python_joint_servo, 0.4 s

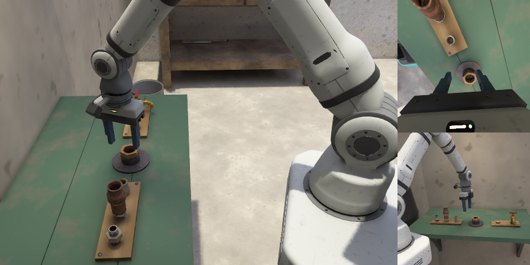R joints 5 36 105 0 39 87, 590 -45 114, 1 0 -100, 100 -2 1, 60. Torso joints 524. Base. Camera 211 578 647, 22 -78 -58, -96 -28 1
arm.servo_j([0.084, 0.622, 1.825, -0.006, 0.686, 1.512])
arm.gripper.move(0.060)
torso.move(0.524)
base.move(0.000, 0.000, 0.000)

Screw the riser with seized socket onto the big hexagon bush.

arm.servo_j([-0.097, 0.519, 1.915, -0.006, 0.701, 0.746])
